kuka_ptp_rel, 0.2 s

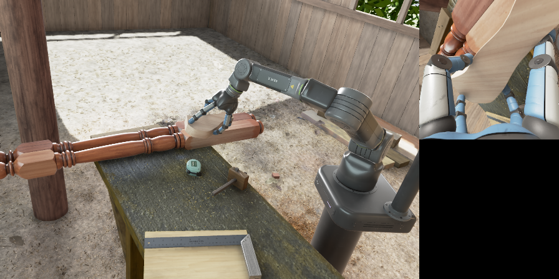R joints -44 54 -90 99 -108 -66 0, 581 -142 967, 42 -9 -90, -46 84 -30, 76, tips 0 -47 146, 102 2 139, 1 45 146, -95 0 143. Camera 725 1014 1592, -11 -85 -51, -99 6 12

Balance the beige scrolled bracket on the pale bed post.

PTP_REL {A1 4.84, A2 -0.08, A3 0.50, A4 -0.66, A5 -2.13, A6 -2.34, A7 0.22}
GRIP(61.3)
